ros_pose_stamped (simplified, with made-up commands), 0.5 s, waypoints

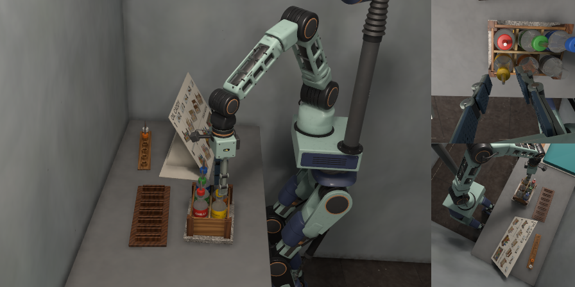R 365 393 205, 0 0 -100, 30 -96 0, 46. Base. Camera 347 1666 1110, 3 -86 -51, -100 -5 4
pose: {position: {x: 0.3652, y: 0.3928, z: 0.2047}, orientation: {x: -0.989, y: -0.149, z: 0.001, w: 0.001}}
gripper: {position: 0.0464}
base: {forward: 0.0000, left: 0.0000, turn_left: 0.000}

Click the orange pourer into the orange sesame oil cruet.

pose: {position: {x: 0.4041, y: 0.3457, z: 0.2697}, orientation: {x: -0.996, y: -0.093, z: 0.002, w: 0.001}}
base: {forward: 0.0002, left: 0.0000, turn_left: -0.001}
